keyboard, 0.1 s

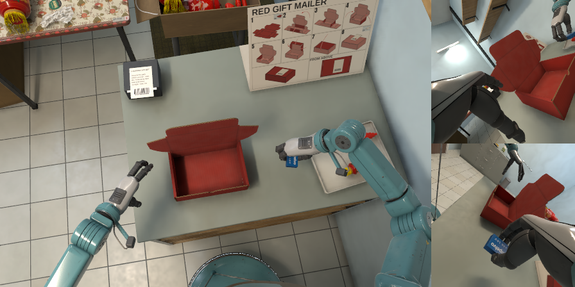R 234 1045 290, 1 100 1, -99 1 12, 29, tips 15 23 124, 22 67 125, 5 68 125. L -209 1015 196, 26 91 33, -26 40 -88, 96, tips 15 12 123, 22 -106 124, 4 -106 126. Base. Camera 1952, 0 95 30, 100 0 0

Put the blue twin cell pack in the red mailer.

R> a22 r4 s6 e4 x14
